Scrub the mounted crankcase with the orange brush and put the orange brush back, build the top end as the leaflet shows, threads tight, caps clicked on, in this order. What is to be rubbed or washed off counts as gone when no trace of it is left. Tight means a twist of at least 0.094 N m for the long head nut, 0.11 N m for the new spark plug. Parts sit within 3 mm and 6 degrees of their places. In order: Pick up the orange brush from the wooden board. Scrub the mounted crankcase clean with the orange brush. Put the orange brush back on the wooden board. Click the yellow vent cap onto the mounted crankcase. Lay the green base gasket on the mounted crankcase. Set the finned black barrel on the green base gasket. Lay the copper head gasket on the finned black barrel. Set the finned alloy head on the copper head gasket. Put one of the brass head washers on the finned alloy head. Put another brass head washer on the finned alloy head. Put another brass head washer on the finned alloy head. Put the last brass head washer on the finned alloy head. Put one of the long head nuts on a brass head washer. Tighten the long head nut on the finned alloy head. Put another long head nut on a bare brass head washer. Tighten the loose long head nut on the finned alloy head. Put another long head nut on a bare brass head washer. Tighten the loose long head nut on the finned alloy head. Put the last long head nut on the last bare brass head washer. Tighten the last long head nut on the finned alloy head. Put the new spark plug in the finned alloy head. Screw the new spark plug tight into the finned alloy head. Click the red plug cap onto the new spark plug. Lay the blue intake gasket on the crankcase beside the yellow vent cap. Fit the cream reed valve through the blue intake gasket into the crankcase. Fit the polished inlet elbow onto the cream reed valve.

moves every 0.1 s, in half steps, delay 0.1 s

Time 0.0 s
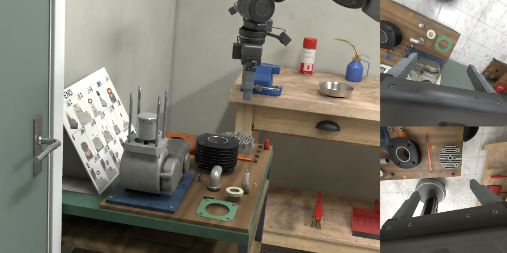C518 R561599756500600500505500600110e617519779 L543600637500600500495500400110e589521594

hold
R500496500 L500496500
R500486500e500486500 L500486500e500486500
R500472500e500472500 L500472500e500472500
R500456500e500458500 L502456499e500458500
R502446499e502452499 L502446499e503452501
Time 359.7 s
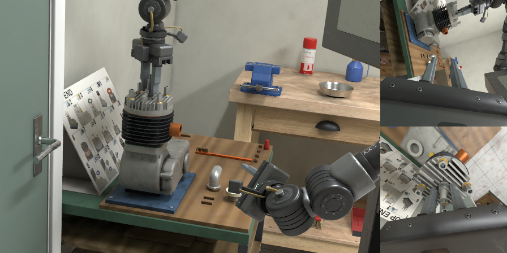C518 R482607651500600500579501438028e517511696 L537627568466509594547415525030e616573519

hold
hold
R501500502500500500472
hold
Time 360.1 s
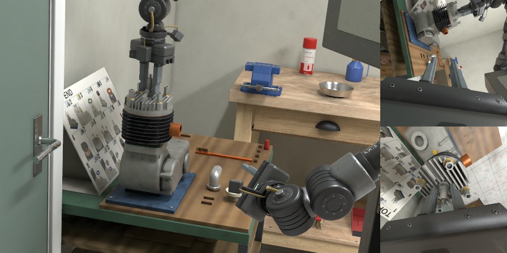C518 R482607651500600500583501444028e517511696 L537627568466509594547415525030e616573519

hold
R500498500
R500498500500526500500
R500498500500568500500
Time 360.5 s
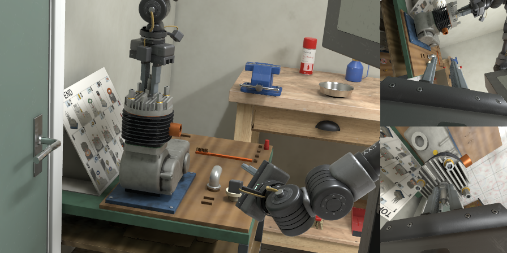C518 R482607651500600500581501441019e517511696 L537627568466509594547415525030e616573519

R500498500498604501500
R500498500498620501500
R500498500500624500500
R500498500500624500500
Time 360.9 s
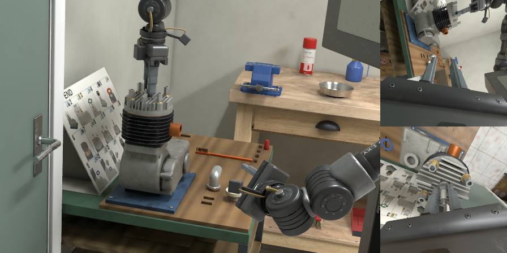C518 R482607651500600500519500402019e515516698 L537627568466509594547415525030e616573519

R500498500500622500500e497516503
R500498500500622500500e499506503
R500498500500622500500e500500500
R500498500500622500500e501496502
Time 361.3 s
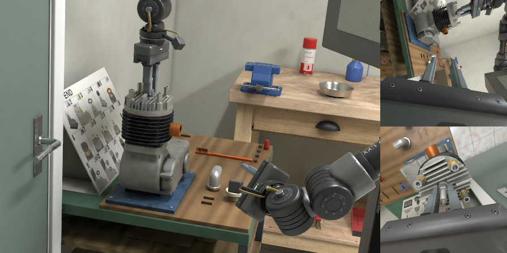C518 R482607651500600500441500419019e515519698 L537627568466509594547415525030e616573519

R500498500500622500500e500500500
R498498501500622500500e500500500
R498498501500622500500e500500500
R500498500500622500500e501496502
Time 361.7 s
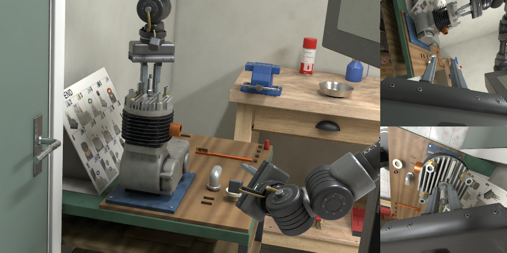C518 R482607650500600500401500487019e515519698 L537627568466509594547415525030e615573519

R501498502500624500500e500500500
R501498502500622500500e500498500
R501498502500622500500e500498500
R501498502500622500500e500498500
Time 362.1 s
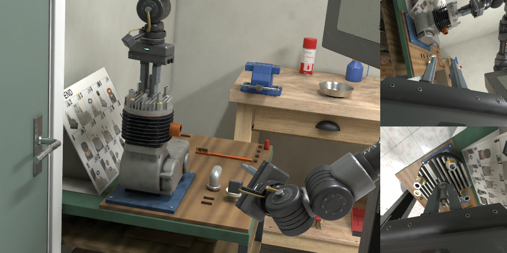C518 R482607650500600500417500555019e515519699 L537627568466509594547415525030e616573519

R501498502500598500500
R501498502500554500500
R501498502500520500500
hold
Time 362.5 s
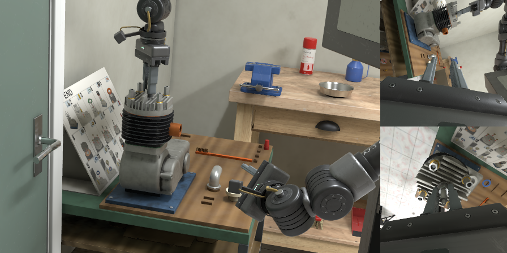C518 R482607651500600500456500590020e515519699 L537627568466509594547415525030e616573519

hold
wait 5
R501498502500502500510
R501498502500502500508
hold
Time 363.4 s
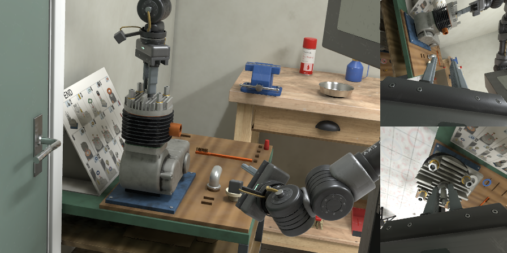C518 R482607651500600500457500590028e515519699 L537627568466509594547415525030e616573519

hold
R500494500
R500482500e503480501
R500460500e506460500
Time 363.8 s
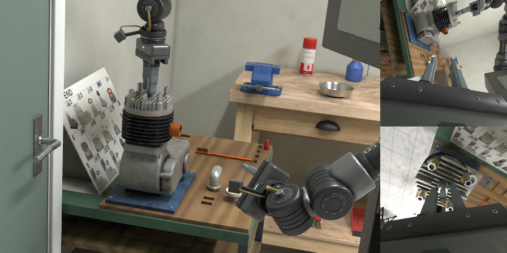C518 R481605651500600500458500591028e515518699 L537627568466509594547415525030e616573519

R503434501e509446501
R503414501500502500504e513434501
R504406505500506500500e517426504
R512434526500508500500e511440528
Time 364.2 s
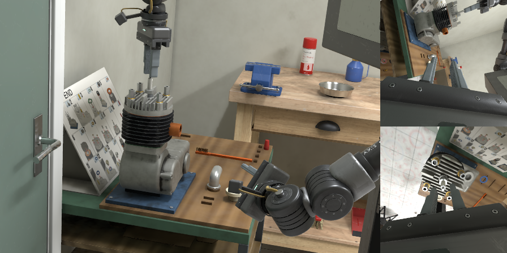C518 R482593651500600500458500591031e516510699 L537627568466509594547415525030e616573519

R525488555499512498500
R535538581499512498500
R540560594499512498500
R542566595500512500500
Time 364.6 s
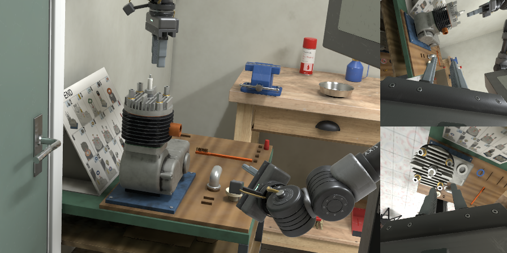C518 R488593664500600500466500594032e515505716 L537627568466509594547415525030e616573519

R544566595500514500500
R544564590500512500500
R546564589499512498500
R545566592501512497500
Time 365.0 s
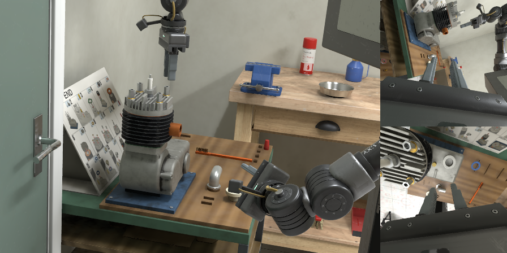C518 R495605680500600500473500596032e515511731 L537627568466509594547415525030e615573519

R544566595502512499500
R548562593500512500500
R554560589500514500500
R561556584500514500500
